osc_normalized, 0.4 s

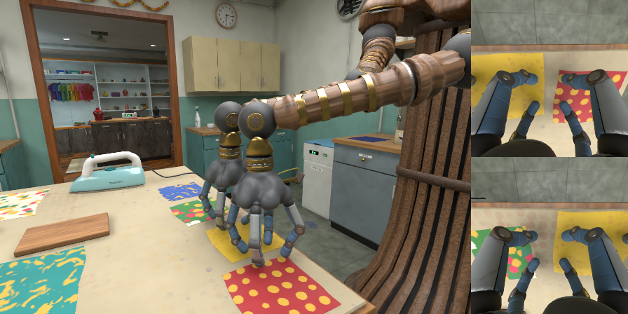R 843 -138 883, 0 -9 -100, 71 70 -6, 72, tips 0 -46 179, 46 0 179, 0 45 179, -45 0 179. L 845 43 883, 0 9 -100, -70 71 6, 72, tips 0 46 179, 45 0 179, 0 -45 179, -46 0 179. Camera 1134 461 1211, -46 -86 -23, -88 47 -2

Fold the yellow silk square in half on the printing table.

[-0.003, -0.002, -0.032, 0.000, 0.000, 0.000, 0.26, 0.000, 0.000, 0.000, 0.000, 0.000, 0.000, 0.000, 0.006, -0.001, 0.000, 0.000, 0.000, -0.007, 0.000, -0.024, 0.000, 0.000, 0.000, 0.27, 0.000, 0.000, 0.000, 0.000, 0.000, 0.000, 0.000, 0.000, 0.000, 0.000, 0.000, 0.000]
